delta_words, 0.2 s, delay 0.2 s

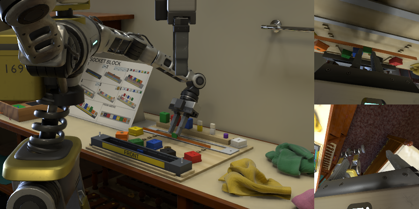R 41 132 835, 0 100 0, 0 0 -100, 110. L 66 519 1656, -39 82 -42, 73 1 -68, 25. Base. Camera 1361, 0 24 97, 100 0 0

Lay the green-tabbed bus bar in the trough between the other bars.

R right 0 L left 62 up 19 near 68 tipaway 0 close 5
